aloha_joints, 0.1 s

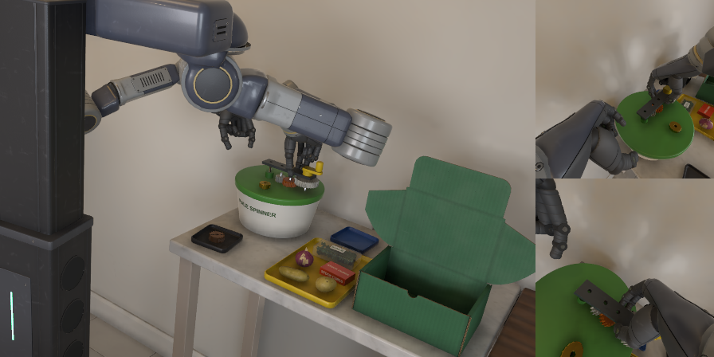R joints 59 73 -97 102 38 -70 64, 530 -268 987, 0 -4 -100, 97 -24 1, 27, tips 15 25 124, 23 68 125, 6 67 125, -10 43 56, -22 41 51. L joints 3 50 -39 65 61 -69 3, 549 -98 1013, -32 -41 -85, -78 63 -1, 32, tips 15 -14 124, 15 -79 125, 6 -44 74, -10 -40 66, -21 -39 59. Torso joints 669. Base. Camera -845 -640 1518, 88 29 -37, 35 -93 12
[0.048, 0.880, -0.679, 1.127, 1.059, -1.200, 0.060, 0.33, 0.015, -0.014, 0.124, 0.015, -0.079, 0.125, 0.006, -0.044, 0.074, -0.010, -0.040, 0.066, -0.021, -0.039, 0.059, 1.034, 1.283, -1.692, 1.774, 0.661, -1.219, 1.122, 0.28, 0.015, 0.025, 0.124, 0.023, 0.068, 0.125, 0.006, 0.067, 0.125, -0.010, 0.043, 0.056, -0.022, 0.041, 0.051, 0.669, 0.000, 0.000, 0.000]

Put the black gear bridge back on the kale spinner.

[0.048, 0.880, -0.679, 1.128, 1.059, -1.200, 0.060, 0.33, 0.015, -0.014, 0.124, 0.015, -0.079, 0.125, 0.007, -0.043, 0.073, -0.010, -0.040, 0.065, -0.021, -0.039, 0.059, 1.033, 1.269, -1.701, 1.764, 0.646, -1.209, 1.124, 0.13, 0.015, 0.041, 0.120, 0.023, 0.063, 0.124, 0.006, 0.056, 0.121, -0.010, 0.043, 0.056, -0.021, 0.041, 0.052, 0.669, 0.000, 0.000, 0.000]
